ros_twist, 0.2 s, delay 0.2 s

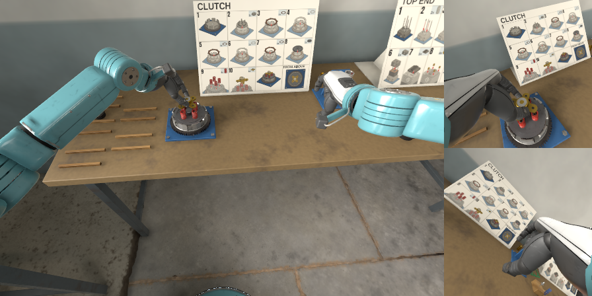R 584 -294 942, 45 -5 -89, 89 -5 45, 39, tips 15 9 125, 15 84 125, 6 43 74. L 665 71 905, 0 -49 -87, -100 0 0, 13, tips 15 -27 124, 15 -65 125, 7 -44 63. Base. Camera 164 -5 1302, 61 -4 -79, -7 -100 0

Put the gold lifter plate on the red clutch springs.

right_twist: {linear: {x: 0.000, y: 0.000, z: 0.000}, angular: {x: 0.00, y: 0.00, z: 0.00}}
right_gripper: {position: 0.040}
right_thumb: {thumb_x: 0.000, thumb_y: 0.000, thumb_z: 0.000}
right_index: {index_x: 0.000, index_y: 0.000, index_z: 0.000}
right_middle: {middle_x: 0.000, middle_y: 0.000, middle_z: 0.000}
left_twist: {linear: {x: 0.000, y: -0.001, z: -0.007}, angular: {x: -0.04, y: 0.00, z: -0.04}}
left_gripper: {position: 0.000}
left_thumb: {thumb_x: 0.000, thumb_y: 0.000, thumb_z: 0.000}
left_index: {index_x: 0.000, index_y: 0.000, index_z: 0.000}
left_middle: {middle_x: 0.000, middle_y: 0.000, middle_z: 0.000}
cmd_vel: {linear: {x: 0.000, y: 0.000}, angular: {z: 0.00}}
